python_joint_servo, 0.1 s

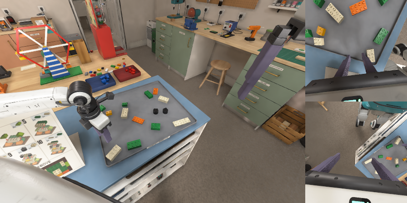R joints 109 36 -73 97 -69 115 -111, 410 -162 1188, 0 0 -100, 0 100 0, 128. L joints 42 76 -58 127 -108 85 33, 333 327 866, 1 0 -100, -27 -96 -1, 45. Torso joints 395. Base. Head 20 45. Camera 146 28 1367, 66 24 -71, 34 -94 0
right.servo_j([1.905, 0.620, -1.267, 1.698, -1.204, 2.012, -1.937])
right.gripper.move(0.128)
left.servo_j([0.736, 1.319, -1.010, 2.212, -1.882, 1.480, 0.578])
left.gripper.move(0.045)
torso.move(0.395)
base.move(0.000, 0.000, 0.000)
head.move(0.348, 0.787)

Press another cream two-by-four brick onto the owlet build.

left.servo_j([0.719, 1.248, -1.031, 2.319, -1.940, 1.534, 0.760])
head.move(0.345, 0.786)
